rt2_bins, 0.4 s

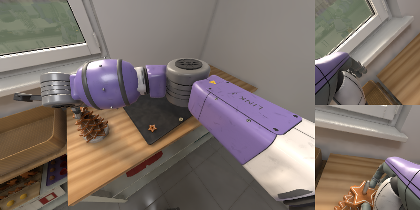R 460 265 172, -1 32 -95, 100 3 0, 18, tips 17 24 107, 17 70 109, 6 45 65, -10 42 58. L 441 447 345, 0 -1 -100, -99 -17 0, 96, tips 15 12 123, 21 -106 124, 4 -106 125, -13 -107 122. Base. Camera 142 -10 507, 68 -9 -73, -13 -99 0

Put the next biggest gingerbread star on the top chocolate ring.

0 128 128 128 128 128 128 189 127 124 128 127 132 128 128 128 128 128 128 128 128 128 128 128 128 128 0 128 128 128 128 128 128 128 128 128 128 128 128 128 128 128
